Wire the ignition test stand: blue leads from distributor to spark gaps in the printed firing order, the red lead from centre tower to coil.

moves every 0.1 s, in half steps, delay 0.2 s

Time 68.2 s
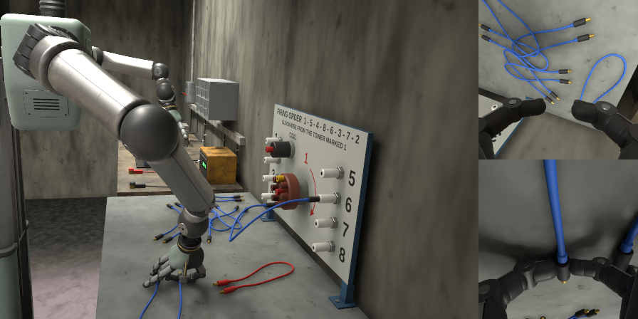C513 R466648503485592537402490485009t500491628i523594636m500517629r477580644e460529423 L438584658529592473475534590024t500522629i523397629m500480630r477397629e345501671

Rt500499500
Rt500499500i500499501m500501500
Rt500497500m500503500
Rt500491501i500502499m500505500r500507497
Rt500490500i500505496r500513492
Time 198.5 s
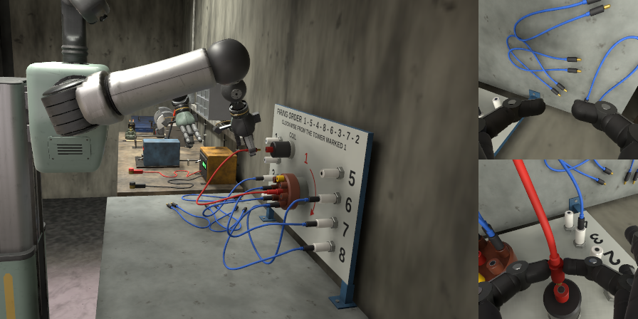C513 R512569578528588538474469592008t500484628i523576646m500510631r477576646e490497477 L452584656529592473474535590024t500522629i523398629m500480630r477399631e359525669

R520498502
R516498501
R512496501t500509495i500501500m500485490r500501500
R508498500t500510494m500482488
Rt500512493m500480486
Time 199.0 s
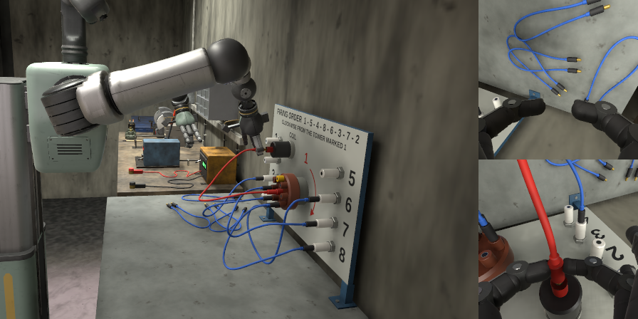C513 R517568580526589537475469592009t500484627i523577645m500511631r477577645e489497479 L452584656529592473474535590024t500522629i523398629m500480630r477399631e359525669

Rt500514491m500477483
Rt500516490m500475481
Rt500517489m500473479
R504496499
R510496501
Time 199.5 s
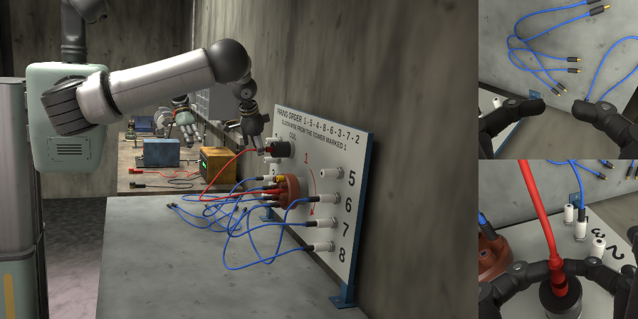C513 R518568580527589537475469592008t500485627i523578645m500510630r477578645e489497480 L452584656529592473474535590024t500522629i523398629m500480630r477399631e359525669

R514496502
R520496504
R524496505
R526496505502502499500m500473478
R524498505
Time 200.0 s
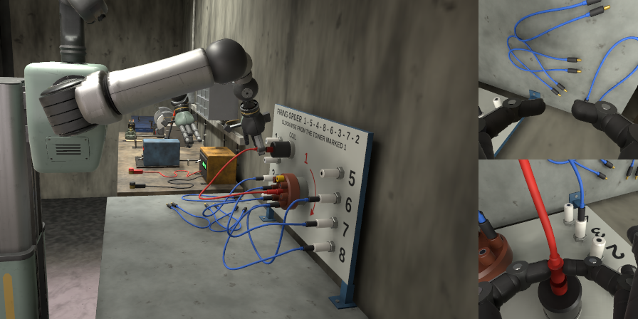C513 R518568580526589537475470592008t500485627i523578645m500510630r477578645e489497480 L451584656529592473474535590024t500522629i523398629m500480630r477399631e359525669

hold
hold
hold
hold
R515494500
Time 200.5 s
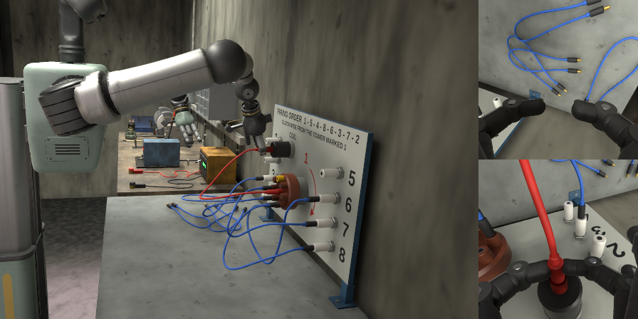C513 R519568580527589537475469592008t500485627i523578645m500510630r477578645e490498481 L451584656529592473474535590024t500522629i523398629m500480630r477399631e360525669

R509494498
hold
hold
R512494501
R516494502
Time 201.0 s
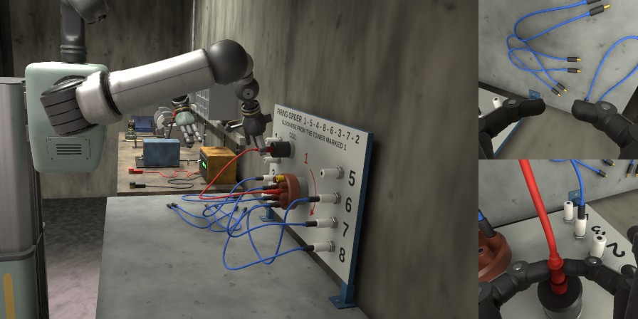C513 R519568580527589537475469592008t500485627i523578645m500510630r477578645e490498480 L452584656529592473474535590024t500522629i523398629m500480630r477399631e360525669

R520494502
R522494502
R524494503
R526494505
hold
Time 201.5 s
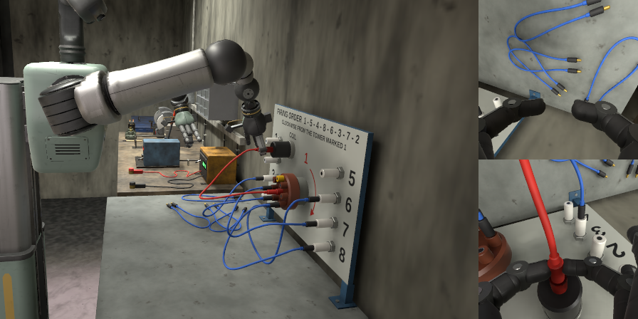C513 R519568580526589537475469592008t500485627i523578645m500510630r477578645e490498481 L451584656529592473474535590024t500522629i523398629m500480630r477399631e359525669

hold
R512496501500500500500t500513492m500478484
R501498498t500505498m500491496
R499498498t500499500m500499500
Rm500501500
Rt500499500
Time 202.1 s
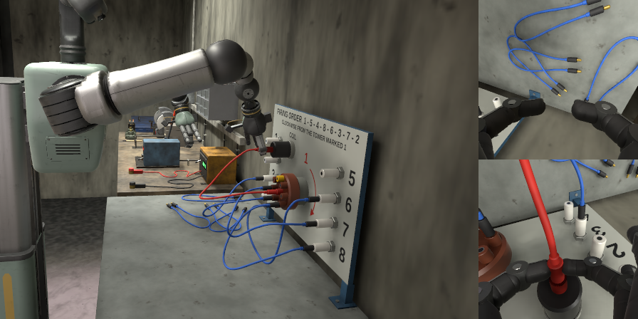C513 R519568580527589537475470592008t500484627i523578645m500510630r477578645e490498481 L452584656529592473474535590024t500522629i523398629m500480630r477399631e360525669

hold
Rt500497500m500502500
Rt500493501i500508496m500509500r500508496
Rt500492501i500514492m500510499r500515491
Rt500495501i500517490m500507500r500516491
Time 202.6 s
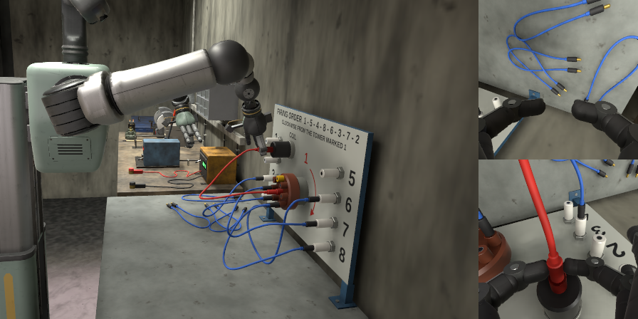C513 R520568581526589537475470592013t500482627i523578645m500512631r477578645e490498481 L452584656529592473474535590024t500522629i523398629m500480630r477399631e359525669

Rt500500501i500513491m500502500r500515490
Rt500502501i500511492r500511492
Ri500508494
R491498493
R486498492t500501500i500502498r500503497
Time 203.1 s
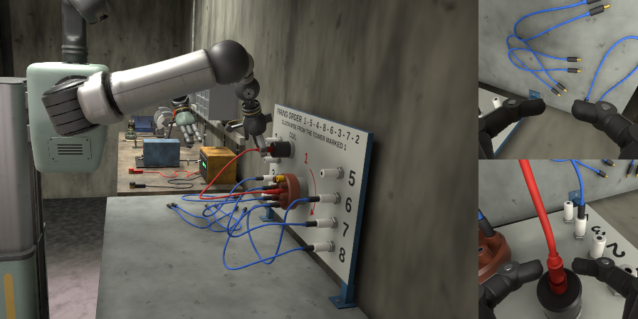C513 R520568581526589537475470592026t500477629i523597634m500521630r477598633e490498480 L452584656529592473474535590024t500522629i523398629m500480630r477399631e359525669

hold
Ri500502498
Rr500503497
hold
Rt500501500i500502498m500499500r500503497
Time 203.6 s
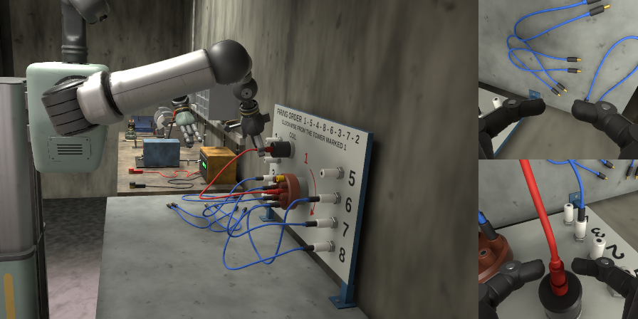C513 R518568580526589537475469592025t500478629i523601631m500520630r477600632e490498480 L452584656529592473474535590024t500522629i523398629m500480630r477399631e359525669

Rt500505500m500495500
hold
Rm500495500
Rt500503500m500495500r500503497
Rt500503500m500495500
Rt500498500m500495500
Rt500499500m500499500
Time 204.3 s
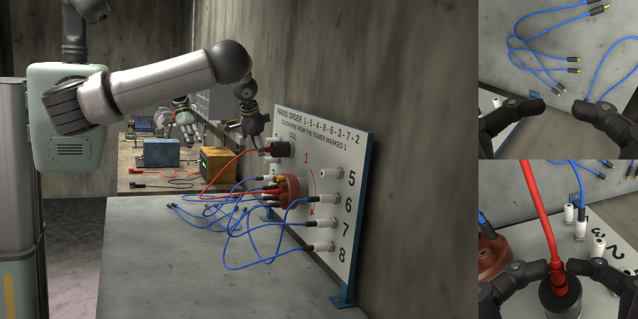C513 R518568580526589537475470592014t500482629i523600632m500514630r477599632e490498480 L452584656529592473474535590024t500522629i523398629m500480630r477399631e359525669

R497498497t500507496i500501499m500489494r500502498
Rt500515491i500498501m500480485r500499501
Rt500519487i500495504m500474478r500496503
Ri500494504m500475480r500495504
Rt500518488i500496503m500473479r500494504
Rt500518489i500498502r500494504
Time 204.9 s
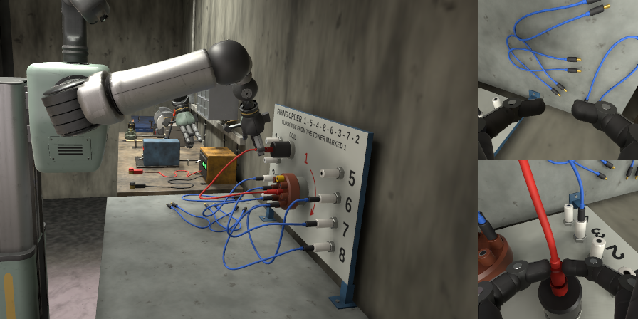C513 R518568580526589537475470592008t500485628i523595635m500510629r477597634e490498480 L452584656529592473474535590024t500522629i523398629m500480630r477399631e359525669

Rr500495503
Ri500499500r500494504
Rr500494504
R497496497i500497502r500495503
Ri500495503r500498501
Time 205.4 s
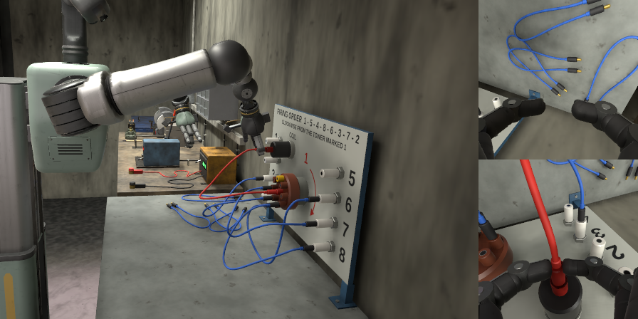C513 R518568580526589537475469592008t500485628i523589640m500511630r477588640e490498479 L452584656529592473474535590024t500522629i523398629m500480630r477399631e359525669

hold
Ri500498501r500499500
Ri500498501m500472478
Rr500498501
Ri500498501r500497501
R497496497
hold
Ri500499500r500497501
hold
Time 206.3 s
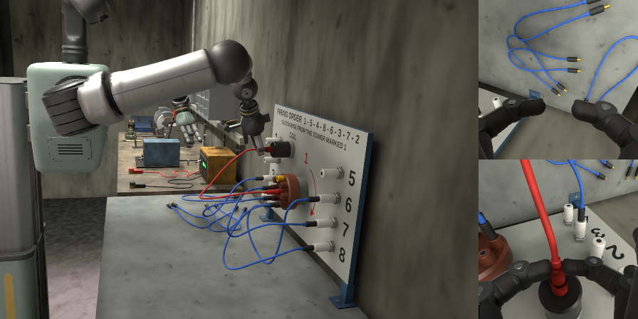C513 R518568580526589537475469592008t500485628i523582644m500511630r477579644e490498480 L452584656529592473474535590024t500522629i523398629m500480630r477399631e359525669

Ri500498501
Ri500497501
Ri500512492r500513493
Ri500518489r500518489
Ri500518488r500518489
Ri500513490r500514490
Rr500510493
Ri500506494r500506495
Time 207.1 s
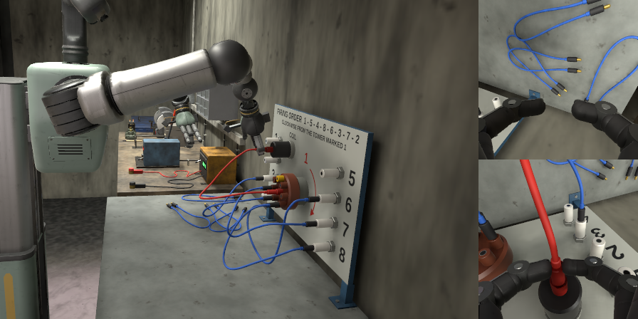C513 R518568580526589537475469592008t500485628i523597634m500511630r477593636e490498480 L452584656529592473474535590024t500522629i523398629m500480630r477399631e359525669

Ri500506494
hold
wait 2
R501496498
R505496497
R511498499
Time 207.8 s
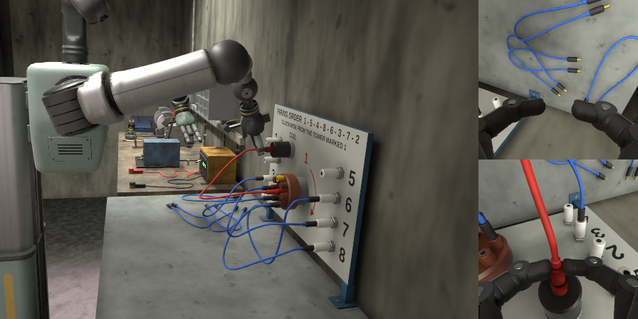C513 R518568580526589537475469592008t500485628i523600631m500511630r477603628e490498480 L452584656529592473474535590024t500522629i523398629m500480630r477399631e359525669

R516498501
R520496502
R522496502
R522496502
hold
